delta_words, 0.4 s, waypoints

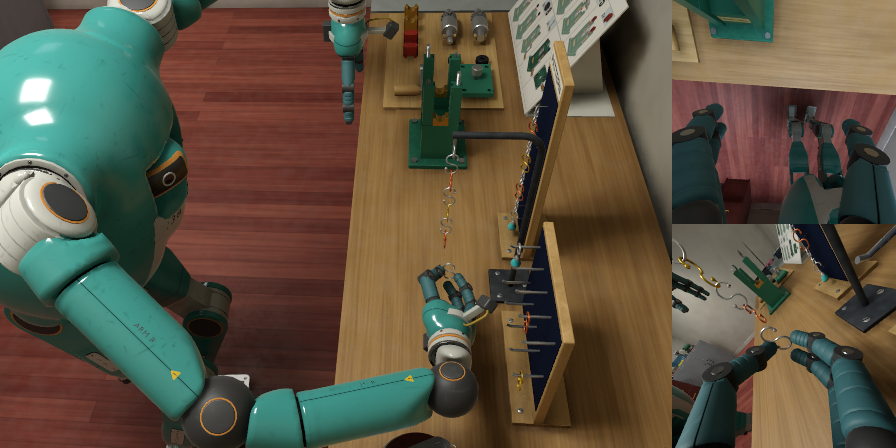R 130 852 636, 10 26 96, 71 65 -25, 14, tips 0 -16 145, 12 15 147, -12 15 147. L -14 712 963, 0 100 0, -7 0 -100, 126, tips 0 75 145, 12 -74 147, -12 -74 147. Base. Camera 940, -4 74 67, 100 6 0

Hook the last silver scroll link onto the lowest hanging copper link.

R left 3 down 1 away 15 ccw 8 close 2t500501500i500498500m500500499 L right 0 B500500500
